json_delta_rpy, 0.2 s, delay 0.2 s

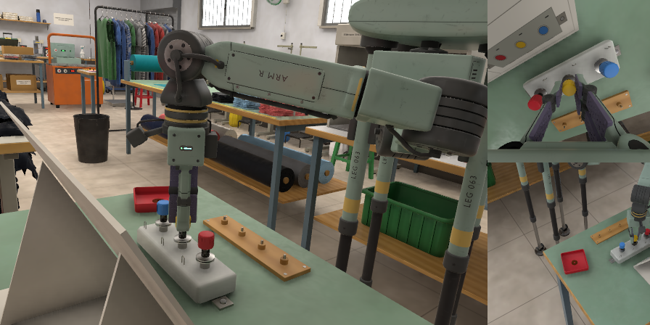R 724 -184 890, 0 0 -100, -68 -73 0, 21. Camera 1133 233 1143, -77 -58 -27, -61 79 7

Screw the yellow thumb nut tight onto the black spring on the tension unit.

{"arm": {"position": {"x": -0.1, "y": -0.4, "z": -0.1}, "rotation": {"roll": -0.1, "pitch": -0.1, "yaw": -23.6}, "grip": 0.13}}
